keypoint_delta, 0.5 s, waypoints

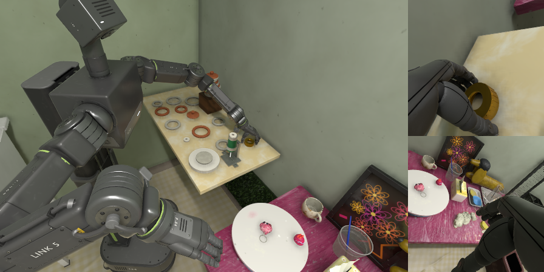R -18 427 170, 0 100 0, 100 0 -5, 81, tips 13 -10 103, 18 89 104, 3 90 105, -11 90 102, -24 88 86. L 271 778 864, 0 100 0, -100 0 9, 67, tips 12 1 105, 17 -79 106, 3 -79 105, -11 -80 102, -23 -80 90. Base. Camera 1574, 1 65 76, 100 -2 0

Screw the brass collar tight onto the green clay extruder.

R500500500501501499501500499 L500500500524500498476500503t500486500i500512499m500509500r500513500l500510502 B500500500
